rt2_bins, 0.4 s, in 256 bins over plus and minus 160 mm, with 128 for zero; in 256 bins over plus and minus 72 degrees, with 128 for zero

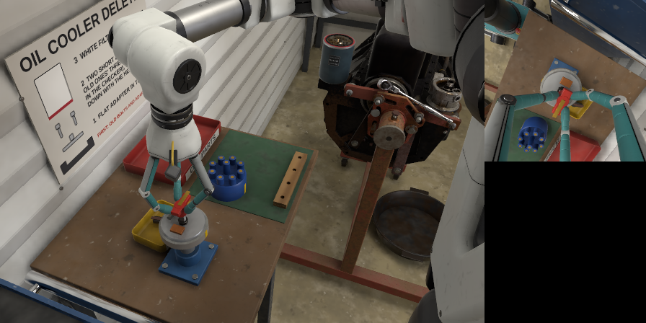R 434 -174 1015, 8 -2 -100, 98 -19 9, 22, tips 0 -19 199, 14 9 198, -15 8 199. Camera 211 274 1572, 16 -72 -68, -98 -22 0

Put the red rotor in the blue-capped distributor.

0 128 128 120 128 128 128 245 128 128 128 128 128 128 128 128 128
